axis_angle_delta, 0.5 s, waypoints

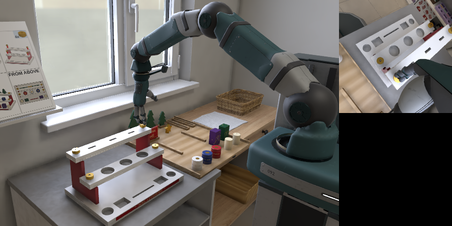R -15 -614 1030, -59 -13 -80, 78 17 -60, 96, tips 15 -12 123, 24 104 125, 6 104 125. Base. Camera 763 197 1439, -70 -63 -35, -68 73 3

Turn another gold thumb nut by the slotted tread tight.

position: 1.6 4.4 -0.7; rotation: 0.00 0.00 -1.00 67.8; thumb: 0.0 0.0 0.0; index: 0.0 0.4 -0.1; middle: -0.1 0.6 0.1
base: 0.0 0.0 0.0
